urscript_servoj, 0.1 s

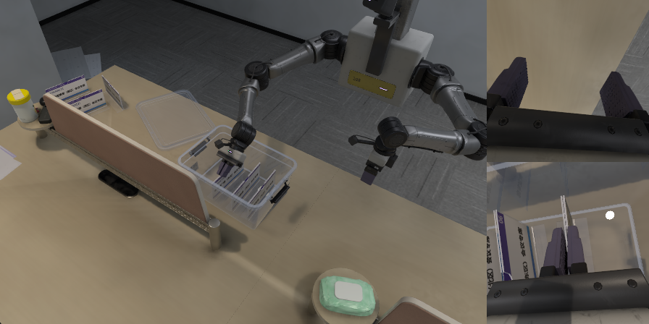R joints 79 33 -87 64 -133 44 50, 791 -274 859, 76 -2 -64, -2 -100 0, 5. L joints 91 40 -78 91 -89 98 -39, 579 211 992, 6 -7 -100, -100 1 -7, 94. Torso joints 216. Base. Camera 1552 363 1940, -57 -40 -72, -58 81 1
servoj([1.3799, 0.5704, -1.5226, 1.1103, -2.3244, 0.7721, 0.8729]) # right
rq_move(242) # right
servoj([1.5966, 0.6960, -1.3550, 1.5911, -1.5545, 1.7091, -0.6832]) # left
rq_move(0) # left
set_torso([0.216])
set_base([0.000, 0.000, 0.0000])

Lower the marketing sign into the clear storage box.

servoj([1.3777, 0.5699, -1.5219, 1.1092, -2.3250, 0.7701, 0.8734]) # right
rq_move(133) # right
rq_move(109) # left
